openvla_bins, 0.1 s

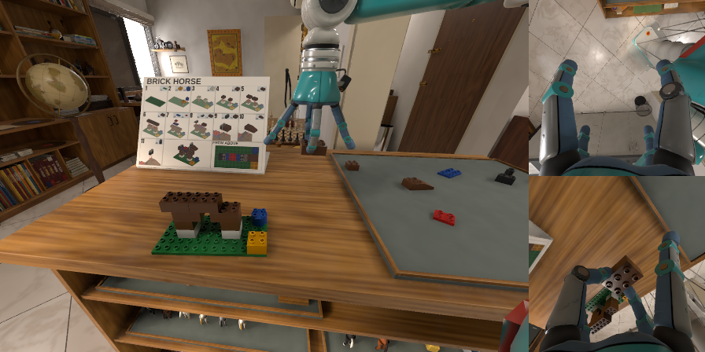R 89 -65 375, -1 88 47, -9 47 -88, 25, tips 0 -17 122, 80 0 121, 0 21 122, -83 0 119. L -398 -147 -181, 1 89 46, 82 -27 51, 126, tips 0 73 123, 73 0 123, 0 -73 123, -73 0 123. Base. Head -35 28. Camera 1093, 0 -89 -46

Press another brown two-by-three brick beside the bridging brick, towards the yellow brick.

112 131 118 127 126 126 20 128 128 128 128 128 128 128 128 128 128 128 128 128 128 128 128 128 128 255 128 128 128 128 128 128 128 128 128 128 128 128 128 128 128 128 128
